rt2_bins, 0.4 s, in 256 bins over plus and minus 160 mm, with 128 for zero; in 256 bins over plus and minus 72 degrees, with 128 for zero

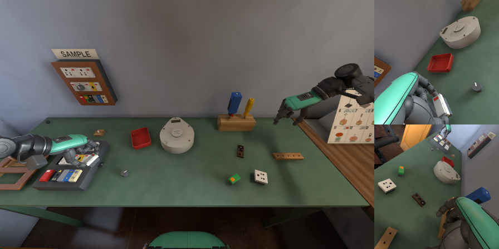R 522 -421 171, -2 -2 -100, 9 100 -2, 43, tips 15 7 125, 15 87 125, 7 44 74, -10 40 66, -22 39 59. L 384 366 118, 0 -2 -100, -90 43 -1, 26, tips 15 -17 124, 14 -71 125, 7 -45 63, -10 -43 56, -22 -42 51. Base. Head 0 38. Camera 133 0 536, 72 0 -70, 0 -100 0

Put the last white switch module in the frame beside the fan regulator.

0 128 128 128 128 128 128 140 128 128 128 128 128 128 128 128 128 128 128 128 128 128 128 143 215 128 128 128 154 226 127 128 127 128 128 128 128 128 128 128 128 128 128 128 128 128 128 128 128 128
